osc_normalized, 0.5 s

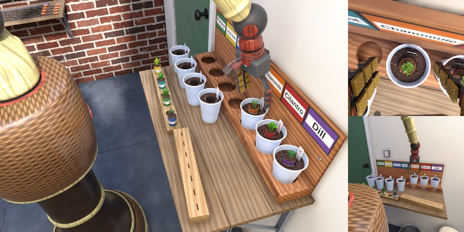R 689 -304 173, 26 -1 -96, -2 -100 0, 93. Base. Camera 168 -741 722, 32 64 -70, 86 -50 -6

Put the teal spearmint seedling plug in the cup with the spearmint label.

[-0.232, 0.601, 0.048, 0.019, 0.099, -0.109, 0.20, 0.000, 0.000, 0.000]
